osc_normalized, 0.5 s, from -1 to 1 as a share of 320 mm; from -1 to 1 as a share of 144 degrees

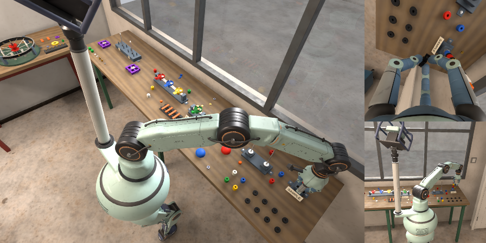R 429 -528 171, 1 -1 -100, 100 -9 1, 13, tips 0 -15 147, 12 8 146, -12 8 146. Base. Camera -184 -470 1021, 42 49 -76, 76 -65 0

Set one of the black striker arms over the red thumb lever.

[0.000, 0.002, 0.161, 0.000, 0.000, 0.000, 1.00, 0.000, 0.000, 0.000, 0.000, 0.000, 0.000, 0.000, 0.000, 0.000, 0.000, 0.000, 0.000]
